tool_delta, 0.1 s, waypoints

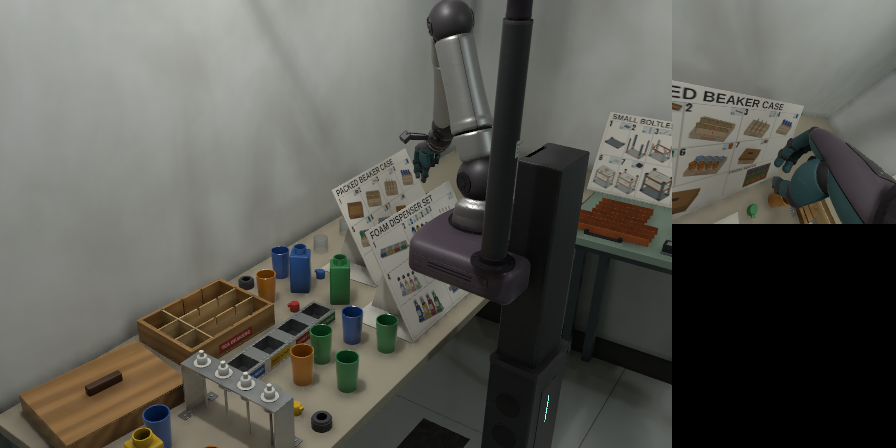R 247 755 1904, -2 99 11, -18 -11 98, 11, tips 15 34 124, 24 60 125, 6 60 125, -10 40 66, -22 39 60. Base. Camera 1026, 0 43 90, 100 0 0

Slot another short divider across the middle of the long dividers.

R461519506500498516499t500500500i500500500m501500500r500500500l500500500 B500500500
